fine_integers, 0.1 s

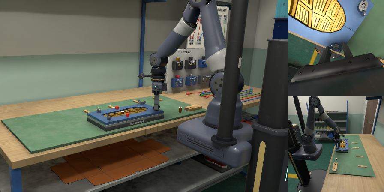R 384 83 75, 0 0 -100, 71 -71 0, 40. Base. Camera -619 991 457, 75 -62 -24, -63 -78 4
38418,8318,7506,29007,12037,-56,3986,0,0,0

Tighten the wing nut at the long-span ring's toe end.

38394,8298,7285,29058,11909,-58,3986,-2,6,0
